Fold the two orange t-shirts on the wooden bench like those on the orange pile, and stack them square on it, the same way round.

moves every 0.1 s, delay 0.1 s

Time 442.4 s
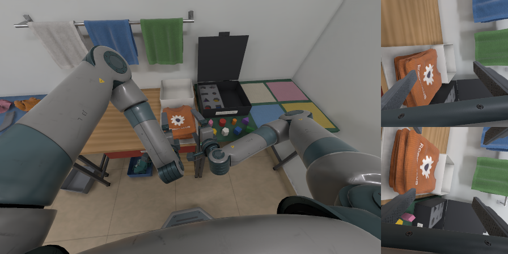C552 R505630358470531590495405531128e602601330 L471630353479531593496405531128e444548333

done
